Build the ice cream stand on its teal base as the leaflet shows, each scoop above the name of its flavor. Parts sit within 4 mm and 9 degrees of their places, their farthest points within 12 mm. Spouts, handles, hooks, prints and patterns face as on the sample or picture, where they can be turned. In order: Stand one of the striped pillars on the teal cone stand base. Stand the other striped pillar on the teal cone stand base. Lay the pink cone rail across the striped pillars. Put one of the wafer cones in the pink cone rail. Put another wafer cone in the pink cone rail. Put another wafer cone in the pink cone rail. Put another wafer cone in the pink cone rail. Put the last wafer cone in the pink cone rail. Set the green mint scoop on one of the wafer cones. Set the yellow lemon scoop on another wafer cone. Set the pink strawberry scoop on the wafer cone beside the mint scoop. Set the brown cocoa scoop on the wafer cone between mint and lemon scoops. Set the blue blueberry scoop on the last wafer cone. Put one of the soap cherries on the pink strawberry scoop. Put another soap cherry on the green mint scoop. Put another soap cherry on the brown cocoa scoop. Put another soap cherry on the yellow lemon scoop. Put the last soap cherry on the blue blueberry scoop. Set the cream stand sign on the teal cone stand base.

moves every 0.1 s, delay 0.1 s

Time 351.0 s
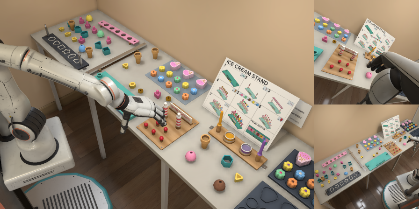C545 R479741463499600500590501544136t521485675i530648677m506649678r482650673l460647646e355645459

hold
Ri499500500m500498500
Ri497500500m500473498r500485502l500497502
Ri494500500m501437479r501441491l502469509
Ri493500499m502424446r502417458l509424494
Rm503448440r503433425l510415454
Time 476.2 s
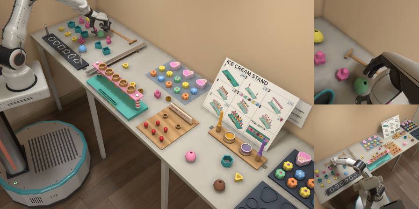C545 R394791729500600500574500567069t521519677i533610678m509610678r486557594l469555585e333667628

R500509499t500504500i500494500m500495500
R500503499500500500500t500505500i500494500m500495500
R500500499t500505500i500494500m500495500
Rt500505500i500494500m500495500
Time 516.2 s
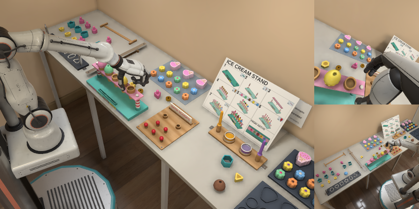C545 R467754538498600501591501542084t521514677i533619679m509619678r486557594l470555584e361645469

R535507456499507498500
R534506457498507499500
R534507456498506499500
R535506456499506499500
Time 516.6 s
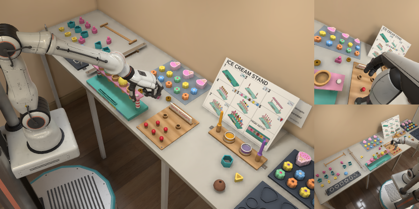C545 R482756520498600501594501533084t521514677i533619679m509619678r486557594l470555584e366645473

R535507456499507499500
R535507456499507499500
R535507456499506499500
R534506457499506499500
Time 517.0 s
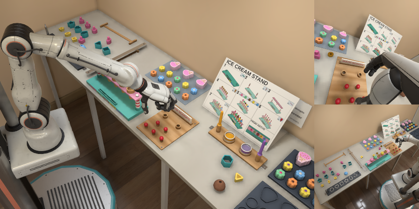C545 R498759501498600502597501524084t521514677i533619679m509619678r486557594l470555584e377645474

R533507457499506499500
R534507456499506499500
R534507457498506498500
R534507457498507498500
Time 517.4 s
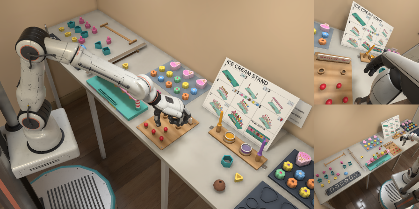C545 R513762482498600501599501516084t521514677i533619679m509619678r486557594l470555584e390648473

R534507457499507499500
R534506458499506499500
R534506457499506499500
R534506457499506499500
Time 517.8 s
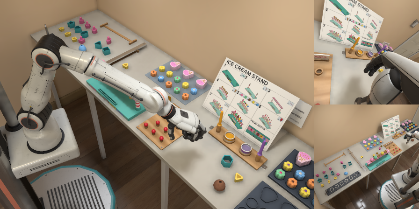C545 R530766462499600501600501505084t521514677i533619679m509619678r486557594l470555584e407655467

R534507457499507498500
R534507458499507498500
R534507458499506499500
R533507459499506499500
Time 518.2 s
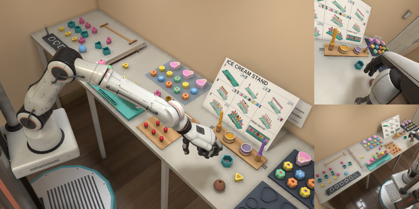C545 R544768445499600501600501497084t521514677i533619679m509619678r486557594l470555584e417661462

R533509459499506498500
R532512460499506498500
R530516463499506498500
R524517472499505498500
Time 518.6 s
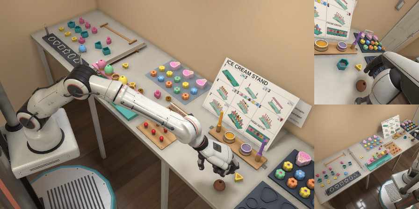C545 R558773427499600501599501488084t521514677i533619679m509619678r486557594l470555584e430674454

R514518482
R506513493
R502506499499501499500
hold
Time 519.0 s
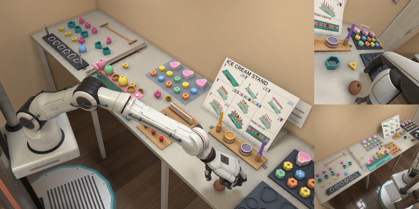C545 R564780420499600501599501485084t521514677i533619679m509619678r486557594l470555584e436684450

hold
hold
hold
hold
R498498502
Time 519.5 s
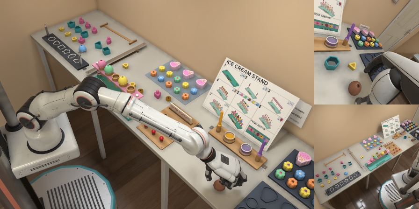C545 R564780420500600500599500484084t521514677i533619679m509619678r486557594l470555584e437685450

R498498503
hold
hold
R498499500
R498499500t500501500m500498500
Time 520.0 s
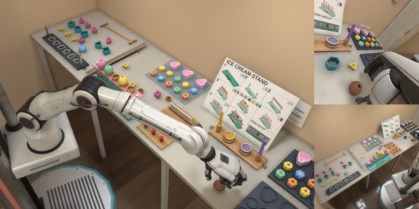C545 R564780421500600500599500484084t521514677i533619679m509619678r486557594l470555584e436684450

R498507501t500504500i500496500m500495500
R498517503
R498525503t500504500m500495500
R499526502500500499500t500504500i500495500m500495500
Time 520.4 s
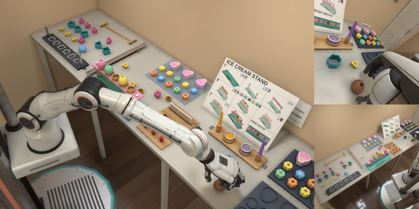C545 R564785421500600500599500484077t521517677i533616679m509614678r486557594l470555584e437685450

R499522501t500504500m500495500
R499516501t500504500i500495500m500495500
R499507500t500504500i500494500m500495500
Rt500504500i500494500m500495500
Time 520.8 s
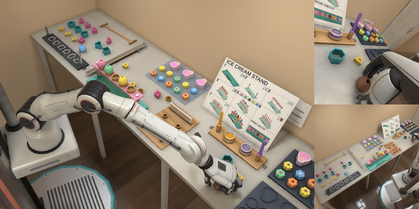C545 R564794422500600500599500484066t522522677i533610679m509608678r486557594l470555584e439689450

Rt500504500i500494500m500495500
Rt500505499i500493499m500495500
Rt500505499i500493499m500495500
Rt500504500i500494500m500495500
